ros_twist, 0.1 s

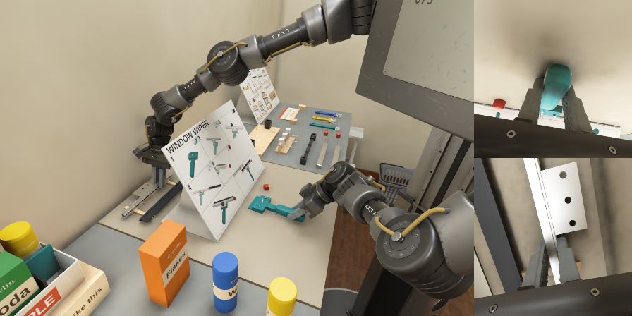R 611 -484 20, 14 15 -98, 73 -68 0, 13. L 233 -197 18, 38 -42 -82, 74 67 -1, 26. Base. Camera 630 346 594, -30 -81 -51, -94 34 2

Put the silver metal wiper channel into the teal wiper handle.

right_twist: {linear: {x: 0.000, y: 0.000, z: 0.000}, angular: {x: 0.00, y: 0.00, z: 0.00}}
right_gripper: {position: 0.000}
left_twist: {linear: {x: 0.000, y: 0.000, z: 0.000}, angular: {x: 0.00, y: 0.00, z: 0.00}}
left_gripper: {position: 0.001}
cmd_vel: {linear: {x: 0.000, y: 0.000}, angular: {z: 0.00}}
